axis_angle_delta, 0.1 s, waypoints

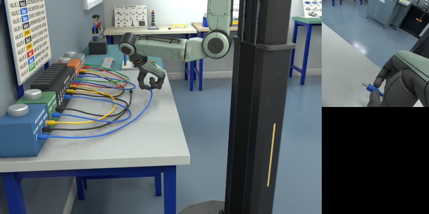R 254 -266 898, 7 -26 -96, -100 -3 -7, 1, tips 22 40 129, 24 67 131, 8 53 80, -14 50 72. Base. Camera 667 1139 1357, -29 -89 -35, -95 32 -1

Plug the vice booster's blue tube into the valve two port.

position: 1.7 1.8 2.9; rotation: -0.17 -0.05 0.98 10.2; gripper: 0.1; thumb: 0.1 1.1 -0.5; index: 0.2 -1.0 -0.5; middle: 0.0 0.1 -0.2; ring: 0.0 0.1 -0.2
base: 0.0 0.0 0.0
